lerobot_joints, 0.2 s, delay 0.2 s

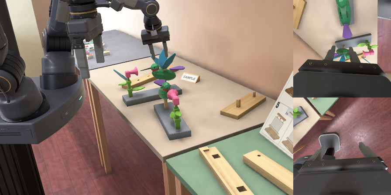R joints -10 6 -16 91 -18 82 -4, 406 -332 400, 0 0 -100, 0 -100 0, 110. L joints -54 57 -78 99 26 52 71, 484 255 249, 7 27 -96, -99 -7 -10, 44. Torso joints 581. Base. Camera 696 -1085 633, -19 90 -39, 98 17 -10
{"right_j1.pos": -9.9, "right_j2.pos": 6.1, "right_j3.pos": -16.2, "right_j4.pos": 90.7, "right_j5.pos": -18.3, "right_j6.pos": 81.6, "right_j7.pos": -3.8, "right_grip.pos": 100, "left_j1.pos": -53.6, "left_j2.pos": 56.6, "left_j3.pos": -77.7, "left_j4.pos": 99.4, "left_j5.pos": 25.9, "left_j6.pos": 52.0, "left_j7.pos": 71.1, "left_grip.pos": 40, "t1.pos": 581.0, "forward.pos": 0.0, "left.pos": 0.0, "turn_left.pos": 0.0}

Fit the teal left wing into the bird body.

{"right_j1.pos": -10.0, "right_j2.pos": 6.1, "right_j3.pos": -16.2, "right_j4.pos": 90.7, "right_j5.pos": -18.4, "right_j6.pos": 81.6, "right_j7.pos": -3.7, "right_grip.pos": 100, "left_j1.pos": -43.1, "left_j2.pos": 37.5, "left_j3.pos": -75.6, "left_j4.pos": 109.0, "left_j5.pos": 22.7, "left_j6.pos": 36.2, "left_j7.pos": 46.9, "left_grip.pos": 40, "t1.pos": 580.9, "forward.pos": 0.2, "left.pos": 0.0, "turn_left.pos": 0.0}
